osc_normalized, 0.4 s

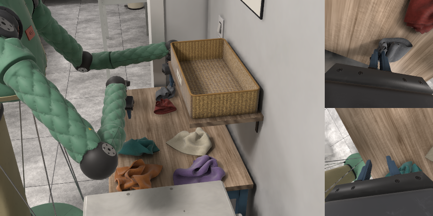R 481 10 901, 9 37 -93, 97 -25 -1, 43. L 760 372 850, -2 0 -100, -97 -25 2, 7. Base. Camera 495 -1550 1871, 9 85 -52, 99 -12 -3

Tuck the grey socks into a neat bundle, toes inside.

[0.000, 0.000, 0.000, 0.000, 0.000, 0.000, 0.23, -0.145, -0.036, 0.064, 0.044, -0.201, -0.107, 0.87, 0.000, 0.000, 0.000]
